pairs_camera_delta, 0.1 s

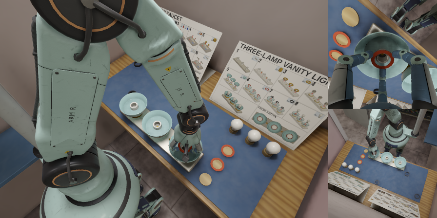R 84 142 668, 3 57 82, -78 -50 38, 50, tips 0 -32 146, 29 17 146, -29 17 146. Base. Camera 743, -4 -57 -82

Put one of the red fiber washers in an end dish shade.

position x=+0 y=+2 z=+2 grip=-15 thumb thumb_x=+0 thumb_y=+11 thumb_z=-3 index index_x=-12 index_y=-7 index_z=-3 middle middle_x=+12 middle_y=-7 middle_z=-4 | base forward=+0 left=+0 turn_left=+0.0
